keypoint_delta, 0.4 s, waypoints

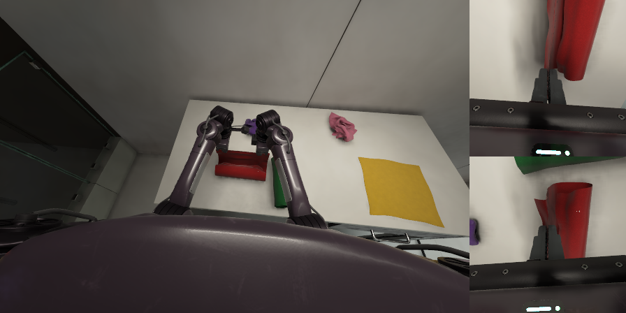R 113 632 382, 0 100 0, -11 0 -99, 2. L -46 631 399, 0 100 0, -11 0 -99, 2. Base. Head 5 60. Camera 1638, 0 87 50, 100 0 0

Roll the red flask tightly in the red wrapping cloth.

R496494462501500503500500494 L496494462498500494499500503 B500500500 E501500
